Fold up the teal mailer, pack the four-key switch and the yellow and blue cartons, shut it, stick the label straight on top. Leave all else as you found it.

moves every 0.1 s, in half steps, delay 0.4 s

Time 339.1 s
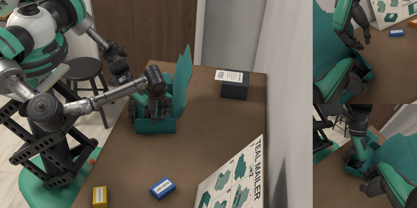C539 R495688461496598479518521596016t515531624i521562626m504563626r488563622l473565609e417653429 L477707478484594471403490521025t515473624i521433625m504433625r488432621l473431609e446693575

L500438556506514494500t500515500i500484500m500485500r500486500l500485500
R498500504502502500500 L511454563509524489500t500517500i500483500m500483500r500484500l500484498e524478550
R495504518508514497500 L521466569511530485500t500518500i500483500m500483500r500482500l500485496e521478569
R493508537514526495500 L526474572511532485500t500513500i500488500m500488500l500490496e514480577
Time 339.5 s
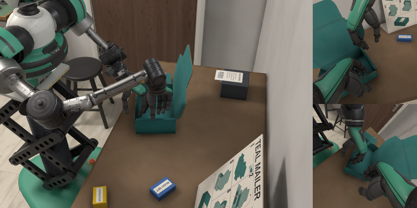C539 R494683461496598479518521596029t515525624i521569626m504569626r488569622l473571609e418651429 L474695484488595470401491511038t515480624i521427625m504427625r487426621l472424609e448691575

R489510545517530493500 L524478572509532485500
R487508545519530492500 L524478572509532485500l500498499
R489508543518532495500 L523482570509532483500
R491512541514534495500 L521484569507534485500
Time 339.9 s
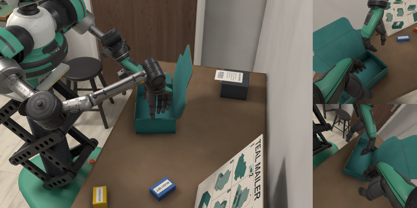C539 R494684464496599483524517595029t515525624i521569626m504569626r488569622l473571609e415654427 L478685498492597478404499528080t515500625i521406626m504406625r487405622l472405607e452687588

R493518539510534495500 L519490567503534488500
R497522534506534498500 L519494567499534488500
R498528530502530498500e488512495 L517498563497534490500
R498538522500526498500e488512497 L515502561495536492500
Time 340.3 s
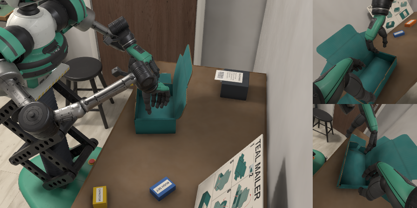C539 R492686474499600496547504588029t515525624i521569626m504569626r488570622l473571609e409660424 L483681514500599485414507550088t515505624i521402625m504402625r487401622l472401605e450683606

R499552512500516500500e488518501 L515504559495536492500
R499564508500508500500 L515504559495536492500
R498572504 L515504559493536492500
R498570500 L515502559493536490500e458492533
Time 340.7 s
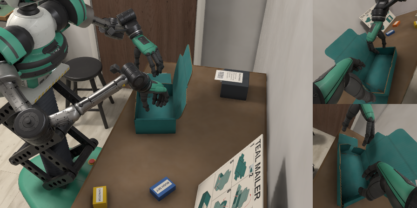C539 R491691481500600500566500575029t515525624i521569626m504569626r488570622l473571609e406664423 L487680528504599484431514571088t515505624i521402625m504402625r487401622l472401605e442677624

R500554500 L515502559495536490500e465504519
R500538500 L513506559495536492500
R500528500 L510514555496536494500
R498528498 L506526552498534496500
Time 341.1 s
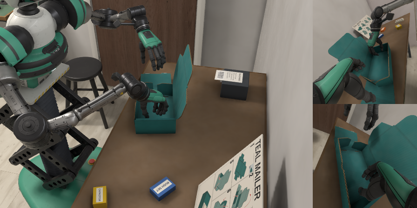C539 R491705483500600500571500571029t515525624i521569626m504569626r488570622l473571609e403669424 L490680540505598479454521586088t515505624i521402625m504402625r487401622l472401605e432673635

R498530498 L501550542498532498500
Ri500502500m500501500 L498572530500528498500
Rm500502500 L499582516500518500500
L500576506498510500500
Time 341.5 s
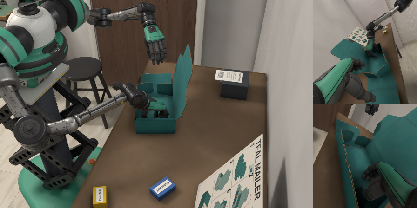C539 R492711483501600500571499571029t515524624i521568625m504568625r488570622l473571609e403671425 L492682552505596473479527594088t515505624i521402625m504402625r487401622l472401605e427675636

Ri500503501 L502550500
hold
Rt501503500i500501500m499500500
Rt501507499i500499500m500499500
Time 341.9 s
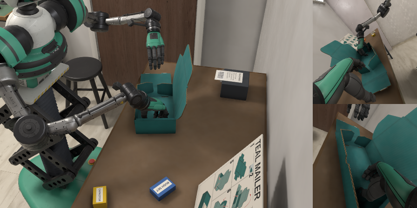C539 R492711483501600500571499571029t515524624i521568625m504569625r488570622l473571609e403671425 L491697558502596471495529596088t515505624i521402625m504402625r487401622l472401605e422680634

Rt501509499i500497500m500498500
hold
L506500500
Rt501508499 L508500497
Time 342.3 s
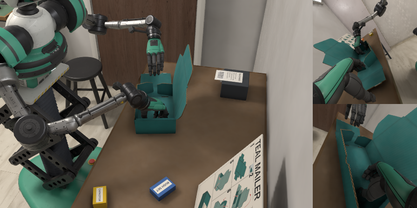C539 R492711483501600500571499571029t515524624i521568625m504569625r488570622l473571609e403671425 L491701558502596471497529596088t515505624i521402625m504402625r487401622l472401605e422681634

Rt501506499i500498500 L506500498
Rt501505499i500499500m500501500
Rt500504500
Rt500503500i500501500
L504512496498500502500
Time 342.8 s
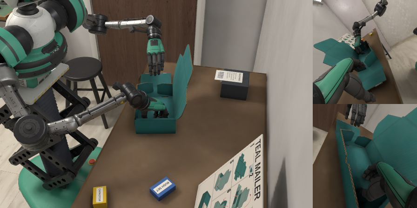C539 R492711483501600500571499571028t515524624i521568625m504567625r488570622l473571609e403671425 L491701558502596471497529596088t515505624i521402625m504402625r487401622l472401605e422681633

Ri500500501 L503532492496500500500
Rt501505499i500499500 L503540482496500500500
Rt501506499i500498500 L501530466496500500500
Ri500499500 L503516456
L502506454500500500500
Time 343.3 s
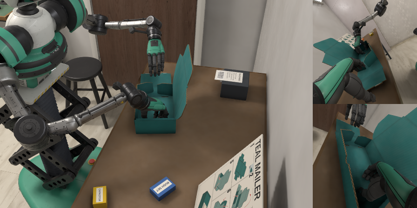C539 R492711483501600500571500571029t515524624i521568625m504568625r488570622l473571609e403671425 L491703557501595470497530595088t515505624i521402625m504402625r487401622l472401605e422682633

Rt501507499i500498500m500499500 L503502460504500500500
L503500460506500500500
L503502456506500502500t501490503
Ri500499500 L502506450506500502500t500486504
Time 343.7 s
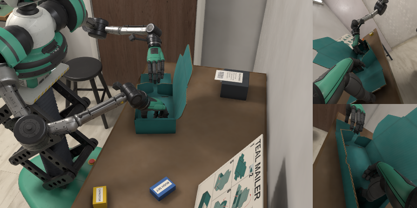C539 R492711483501600500571499571029t515524624i521567625m504568625r488570622l473571609e403671425 L491708550501595468496532595091t515508624i521402625m504402625r487401622l472401605e423685629

R498528498t503507499m500501500 L502502448512500501500t501483504
Rt504507500i500503501 L500496446520502502500t501478505
L500492450526502504500t502475506
L503492458530500504500t502479503m501499500
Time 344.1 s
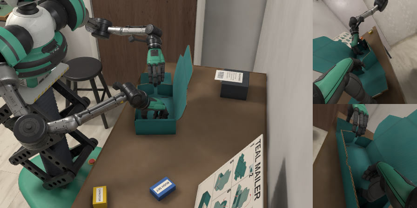C539 R492711483501600499571500571028t511522624i521564624m504567625r488570622l473571609e403671425 L492706544502597475496525597096t514519620i521402626m504402625r487401622l472401605e429684627

L504482470528500500500
R498528500t505505500 L504474472516500499500t500494500
Ri500504501 L504466470500500500500t500497500
Rt505504500m500501501 L504462468484500501500t500499500
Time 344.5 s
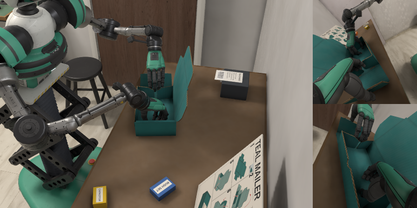C539 R491711482501600499571500571028t510523624i521564624m504568624r488570622l473571609e403671425 L491703535500600495497505600080t516498626i521402626m504402625r487401622l472402605e441682620

L504462468472500500500t499501500
Rt505503500 L504464468466500499500t499502500
Ri500505501 L503470466466500499500t499502500
L503476460470500500500t499501500
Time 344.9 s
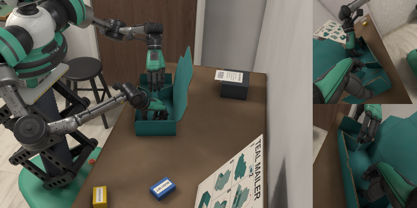C539 R492711482501600499571500571028t510522624i521564624m504568624r488570622l473571609e403671425 L491697529500600498497502600080t516497625i521402626m504401625r487401622l472401605e446681615

Rt505505500i500504501 L504482452476500500500
Rt505506500 L504492446482500499500t500499501
Rt505507500i500503501 L503498466486500499500
L505502512490500501500
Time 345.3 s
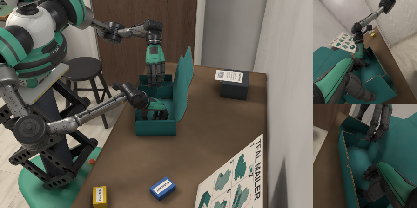C539 R492711482501600499571500571029t510522624i521564624m504567625r488570622l473571609e403671425 L491689521501597475497525597087t515503625i521402626m504401625r487401622l472401605e444685613

L506506548492498501500t500498500
Rt505506500 L505514562
Rt505505500i500503501 L503520560
Rt505504500i500504501 L504528556498502502500
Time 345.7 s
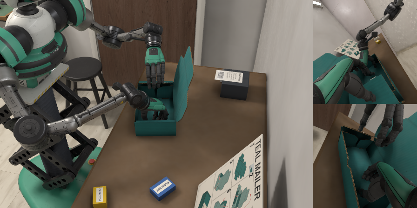C539 R492711482501600499571500571029t510522624i521564624m504567625r488570622l473571609e403671425 L491687515502594465497535594087t515504625i521402626m504401625r487401622l472401605e443687610

L504530554t500500499
L504528554
L503522544
Lt500501500
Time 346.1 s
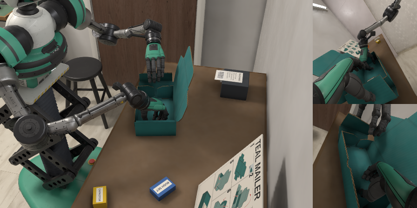C539 R492711482501600499571500571029t510522624i521564624m504567625r488570622l473571609e403671425 L491690528502593462497538593087t515504625i521402626m504401625r487401622l472401605e436687619

L504504506
hold
hold
hold
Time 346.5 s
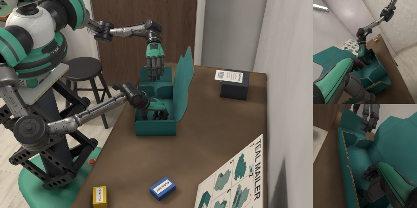C539 R492711482501600499571500571029t510522624i521564624m504567625r488570622l473571609e403671425 L491694536502592462497538592087t515504624i521402626m504401625r487401622l472401605e430686624

hold
L504504500
L504506500
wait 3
L503482508498498500500t500494500i500505500m500505500r500505500l500502501
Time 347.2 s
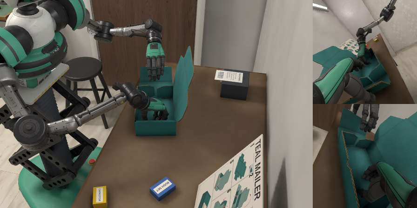C539 R492711482501600499571500571029t510522624i521564624m504567625r488570622l473571609e403671425 L491694536501593462497538593088t515505624i521402626m504401625r487401622l472401605e430686624

L503462518494496500500t500488500i500510500m500511500r500511500l500507503
L504458524492496501500t500487500i500511500m500512500r500512500l500509504
L502462526492496501500t500487500i500511500m500512500r500512500l500510503
L502472532492496501500t500488500i500511500m500512500r500512500l500510501
